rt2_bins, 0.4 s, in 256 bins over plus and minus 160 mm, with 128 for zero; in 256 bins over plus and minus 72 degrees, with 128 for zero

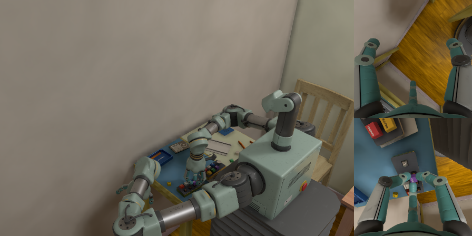R 377 38 51, 2 -2 -100, -63 77 -3, 15, tips 0 -14 147, 13 8 146, -15 9 147. L 418 369 105, 30 12 -95, -32 -92 -21, 142, tips 0 82 147, 71 -41 147, -71 -41 147. Base. Camera -406 955 1211, 58 -59 -56, -70 -72 2

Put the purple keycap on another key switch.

0 128 126 123 128 128 129 255 128 128 128 129 127 127 128 128 128 128 128 128 128 128 128 0 128 128 128 128 128 128 128 128 128 128 128 128
